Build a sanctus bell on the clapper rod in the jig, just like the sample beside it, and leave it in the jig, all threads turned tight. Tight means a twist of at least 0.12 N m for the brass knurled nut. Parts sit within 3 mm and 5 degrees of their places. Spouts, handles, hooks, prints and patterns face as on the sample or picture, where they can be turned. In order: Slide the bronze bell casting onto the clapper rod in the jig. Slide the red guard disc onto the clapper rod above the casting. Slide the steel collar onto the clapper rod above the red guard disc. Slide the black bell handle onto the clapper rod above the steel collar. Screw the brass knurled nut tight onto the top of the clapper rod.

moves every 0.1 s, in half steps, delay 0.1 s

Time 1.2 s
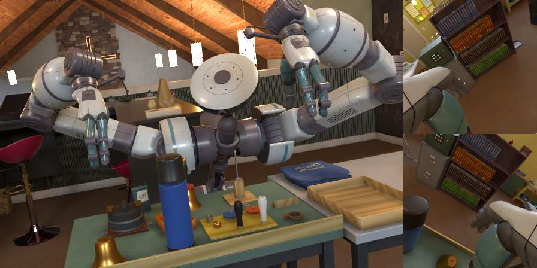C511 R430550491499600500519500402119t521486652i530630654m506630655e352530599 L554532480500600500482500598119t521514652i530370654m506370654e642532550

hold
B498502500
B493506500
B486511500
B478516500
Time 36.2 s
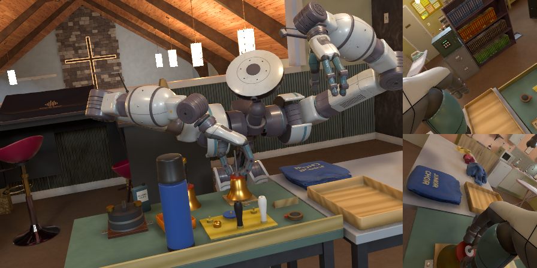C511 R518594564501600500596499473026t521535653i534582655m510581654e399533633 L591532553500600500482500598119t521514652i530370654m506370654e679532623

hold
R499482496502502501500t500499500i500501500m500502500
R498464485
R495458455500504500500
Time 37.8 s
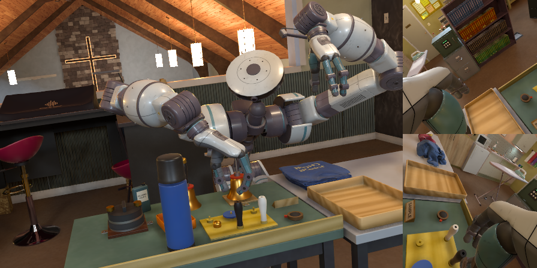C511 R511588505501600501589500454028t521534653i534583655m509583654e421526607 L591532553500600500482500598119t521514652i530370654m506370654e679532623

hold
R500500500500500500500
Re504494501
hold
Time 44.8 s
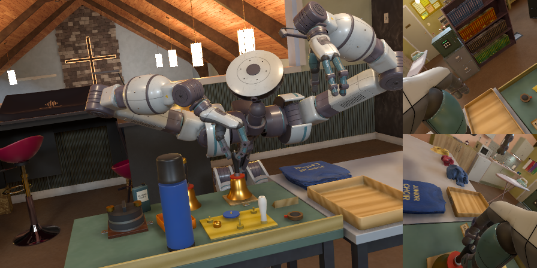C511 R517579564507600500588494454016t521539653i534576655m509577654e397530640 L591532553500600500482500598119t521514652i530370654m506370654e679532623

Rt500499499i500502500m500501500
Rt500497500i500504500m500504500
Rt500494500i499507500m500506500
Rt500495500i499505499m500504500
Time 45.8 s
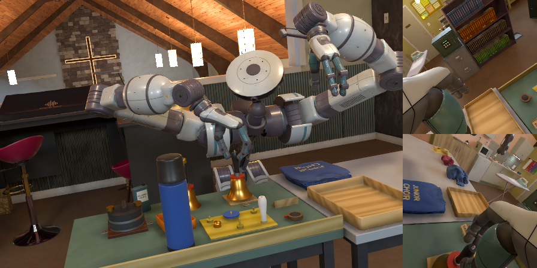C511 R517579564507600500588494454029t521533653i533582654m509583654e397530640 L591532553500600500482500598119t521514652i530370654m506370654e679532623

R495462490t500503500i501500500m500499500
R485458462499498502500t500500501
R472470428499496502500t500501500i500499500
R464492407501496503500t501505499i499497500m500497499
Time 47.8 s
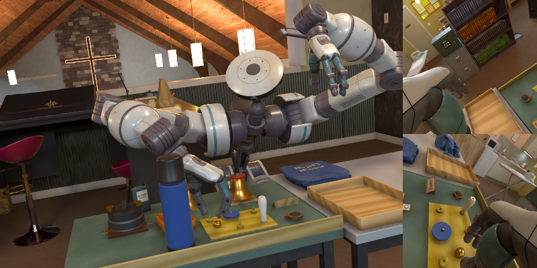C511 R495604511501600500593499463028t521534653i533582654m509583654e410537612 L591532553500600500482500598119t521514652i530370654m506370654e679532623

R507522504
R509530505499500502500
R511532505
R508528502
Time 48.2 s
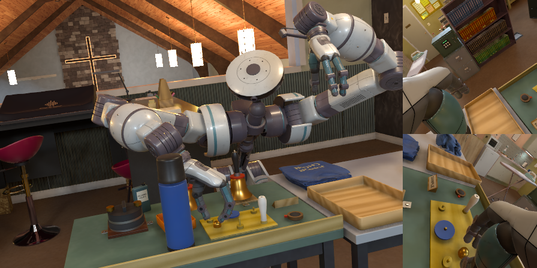C511 R496609512500600499593500464028t521534653i533582654m509583654e410537612 L591532553500600500482500598119t521514652i530370654m506370654e679532623

R502524501
hold
R500504500
Rm500498500
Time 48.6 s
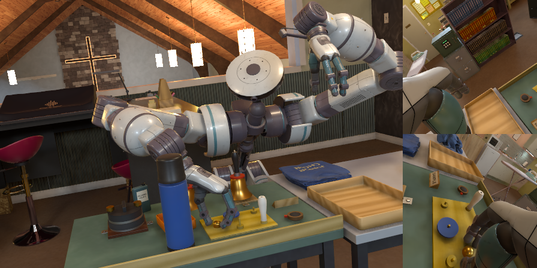C511 R497613512500600499593500463028t521534653i533582654m509582654e410538611 L591532553500600500482500598119t521514652i530370654m506370654e679532623

Rt500504500i500497500m500495500
hold
Ri500497500m500495500
Rt500503500i500497500m500495500
Rt500503500i501497500m500495500
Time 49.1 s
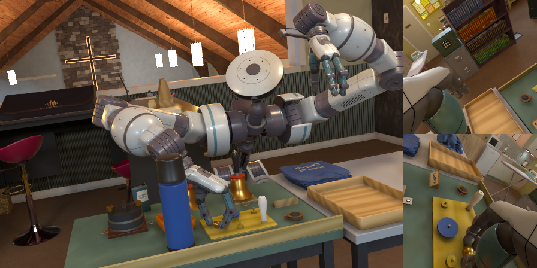C511 R497613512500600499593500463020t522538653i533579654m509577655e410538611 L591532553500600500482500598119t521514652i530370654m506370654e679532623

Rt500503500i501496500m500495500
Rt500499500i500496500m500500499
Ri500496500m500501499
Ri500496500
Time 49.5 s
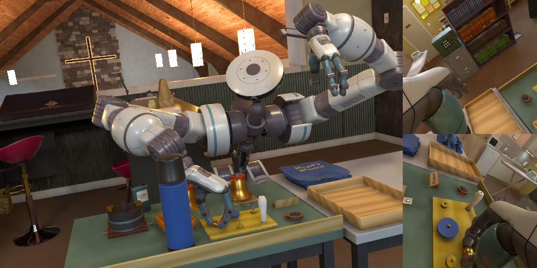C511 R497613512500600499593500463016t522538653i534575654m509574655e410538611 L591532553500600500482500598119t521514652i530370654m506370654e679532623

Ri500501500
Rt500505499i499500499m500498499
Rt501509498i499499499m500496499
Rt500506499m500497500
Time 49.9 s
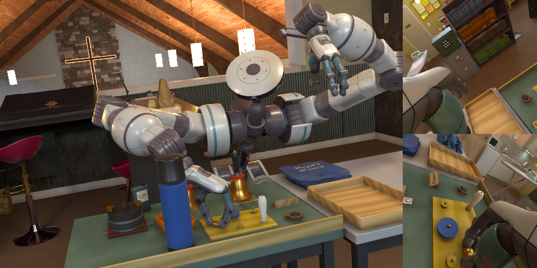C511 R497613512500600499593500463015t522539653i533574654m509575654e410538611 L591532553500600500482500598119t521514652i530370654m506370654e679532623

Rt500505499i500497499m500497499
Rt500505499
Rt500506499
hold
Ri499497500m500497499
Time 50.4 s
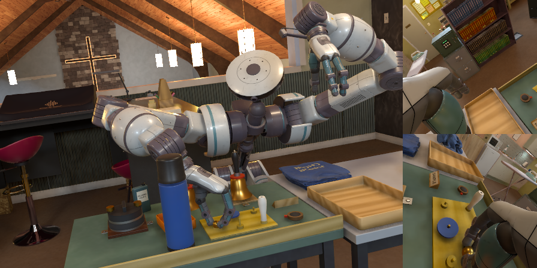C511 R497613512500600499593500463014t522540653i534574654m509574654e410539611 L591532553500600500482500598119t521514652i530370654m506370654e679532623

hold
R500494500
R499486502
R502468507500498500500t500507498i500496499m499495499
R507452519500494500500
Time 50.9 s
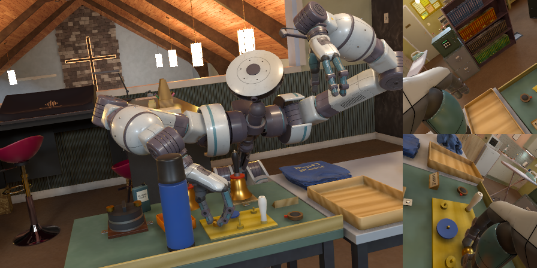C511 R497611512500600499593500464014t522540653i533574655m509574654e410538611 L591532553500600500482500598119t521514652i530370654m506370654e679532623

R517436541500486500500t500508498
R523428562500480500500t501509498i499496499m500495498
R527426573500478500500t501510498i499495499
R529430576502476501500t501510497i499495498e492480525
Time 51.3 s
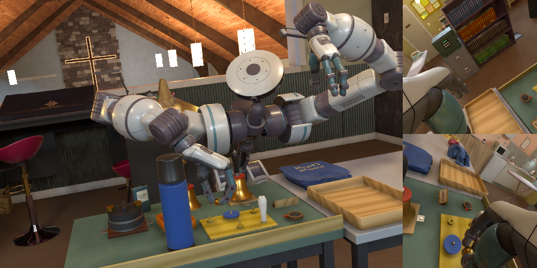C511 R501597522500600499597500474013t522540653i534573655m509573655e408535615 L591532553500600500482500598119t521514652i530370654m506370654e679532623

R530432578502474501500t500511497i499494498m500494497e495480522
R532434579502472501500e497482518
R531436581503472499500e497484516
R531436583503474499500
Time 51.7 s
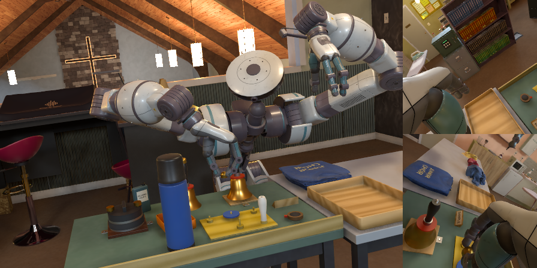C511 R507583538500600499600500493012t522540653i534572654m509573654e407532620 L591532553500600500482500598119t521514652i530370654m506370654e679532623

R529440580502476501500
R529444576502480501500
R523456560502486501500
R517470541503490499500
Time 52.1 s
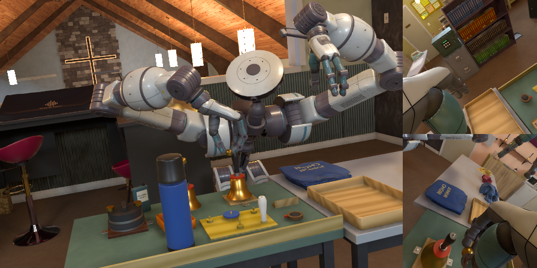C511 R514570555500600499600500509012t522540653i534572654m509573654e406528624 L591532553500600500482500598119t521514652i530370654m506370654e679532623

R509486519
R503496505
hold
hold
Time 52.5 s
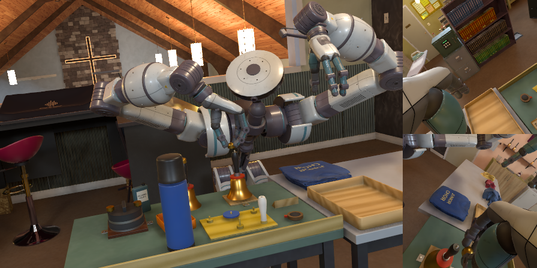C511 R515568558501600499599499512012t522540653i534572654m509573654e406527625 L591532553500600500482500598119t521514652i530370654m506370654e679532623

R507502517
R513506531502500501500
R513510527
R508514515
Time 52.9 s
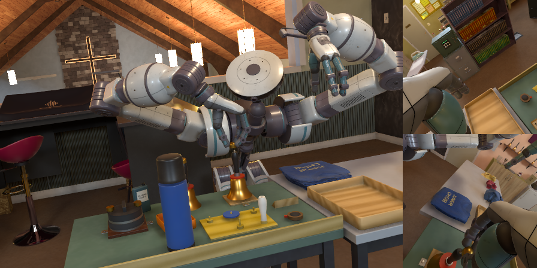C511 R517569563500600500599500512012t522540653i534572654m509573654e406527626 L591532553500600500482500598119t521514652i530370654m506370654e679532623

R505514506
R501514503
R500512500
R500510500500504500500
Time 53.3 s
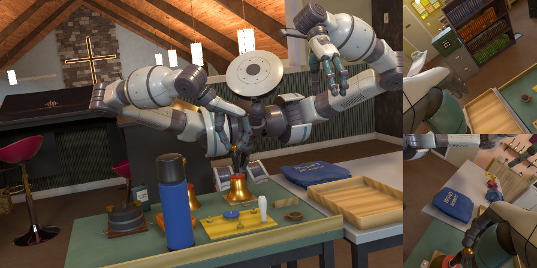C511 R518572564500600500599500512012t522540653i534572654m509573654e405528626 L591532553500600500482500598119t521514652i530370654m506370654e679532623

R500506500500522500500
R500504500500544500500
R497504501500566500500
R498504499498578499500
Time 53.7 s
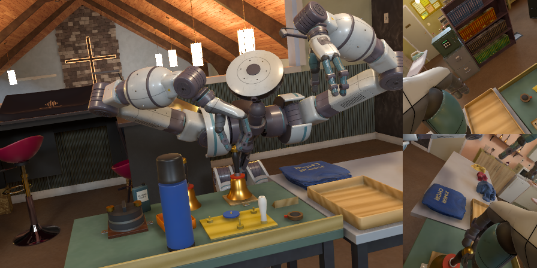C511 R518572564500600501599500489012t521540653i534572654m509573654e403528629 L591532553500600500482500598119t521514652i530370654m506370654e679532623

R500504500498584499500
R500504500500584500500
R500502500500582500500
R500502500497582501500e548394567
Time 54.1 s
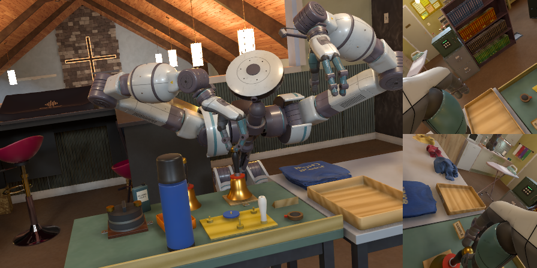C511 R518572564501600501576500435012t521540653i534572654m509573654e402520642 L591532553500600500482500598119t521514652i530370654m506370654e679532623

R500502500497582501500
R499502502497582501500
R500502500497584501500e599392539
R500502500499586502500e582428500
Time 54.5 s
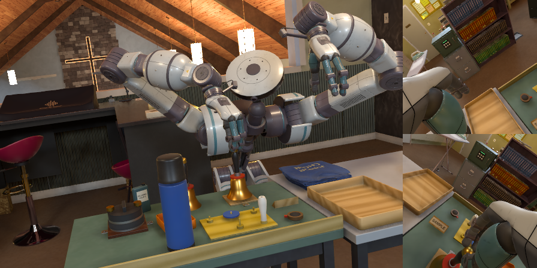C511 R518572564501600500526500403012t521540653i534572654m509573654e415497654 L591532553500600500482500598119t521514652i530370654m506370654e679532623

R499504497499590502500e567460460
R499502497499598502500e566476428
R501502498499594504500t502511497m499494498e562486415
R501502498499572504500e548500421
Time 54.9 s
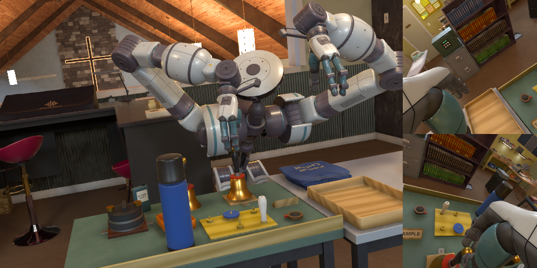C511 R518572564501600500459500409012t521540653i534572654m509573654e430487648 L591532553500600500482500598119t521514652i530370654m506370654e679532622

R500502500499546502500e531506442
R498502499501522503500
R498502499501508503500
hold
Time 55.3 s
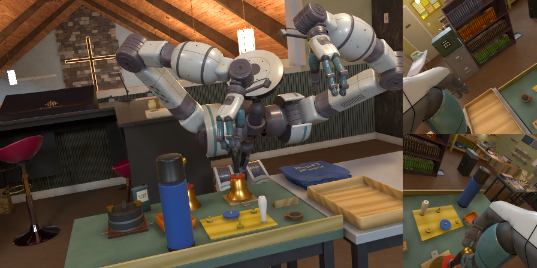C511 R518572564499600500435499424012t522540653i534572654m508572654e436487636 L591532553500600500482500598119t521514652i530370654m506370654e679531623

hold
Rt501507498i499497499m500497498
Rt500501500i500499500m500499500
Rt500499500i500501500m500501500
hold
Ri500501500m500501500
Rt500499500i500502500m500502500
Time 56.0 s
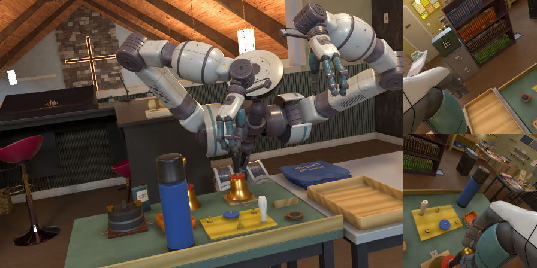C511 R518572564499600500435499424015t522538653i534573654m508573654e437487636 L591532553500600500482500598119t521514652i530370654m506370654e679532623

Rt500496500i500505500m500505500
Rt500492500i500511500m500510500
Rt500491499m500509500
Rt500496500i500506500
Rt499500500
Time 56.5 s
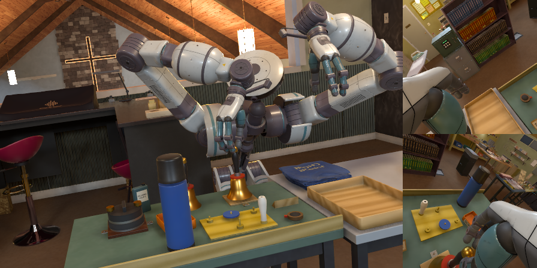C511 R517572564499600500435499424031t522531653i534583654m508582654e437487636 L591532553500600500482500598119t521514652i530370654m506370654e679532623

Rt500502500
R501502496503500497500m501500500e487516488
R500510485512500489500t500501500e466546462
R498516472522498482500e455562450
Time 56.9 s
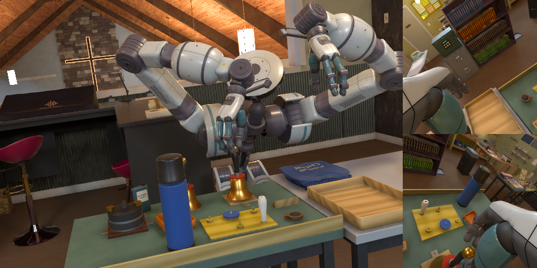C511 R518573563501600501435501424032t521531653i534584654m509584654e436488635 L591532553500600500482500598119t521514652i530370654m506370654e679532623

R494514465523498480500e461556458
R491508468517498484500
R491504474509496492500
R488502477503492499500t500505499
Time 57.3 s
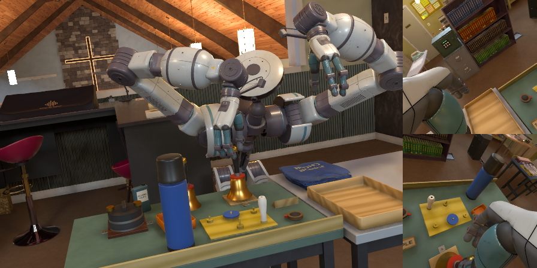C511 R517575557513598516437520425037t522527654i534584654m509584654e428499627 L591532553500600500482500598119t521514652i530370654m506370654e679532623

R483502482500488500500t498506499
R478502489500486500500t497507499
R477502499500484500500t495507499
R479500506498482499500t494505499
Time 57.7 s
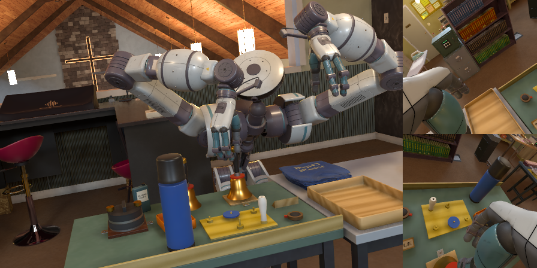C511 R514575554512598518444521420031t526533653i534584654m509584654e425502626 L591532553500600500482500598119t521514652i530370654m506370654e679532623

R483500514498480499500t492501499
R490500518500478500500t493497500
R499502523499476502500t495495501
R508500521499474502500t497492502
